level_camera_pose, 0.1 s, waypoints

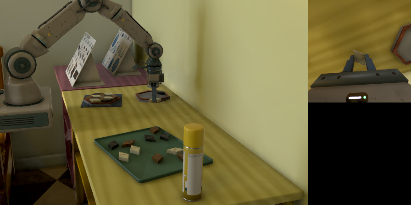R 0 524 1760, 0 100 1, 1 -1 100, 32. Base. Camera 592, 0 30 95, 100 0 0
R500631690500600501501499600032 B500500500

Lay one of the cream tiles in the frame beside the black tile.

R500631711501600501479500598000
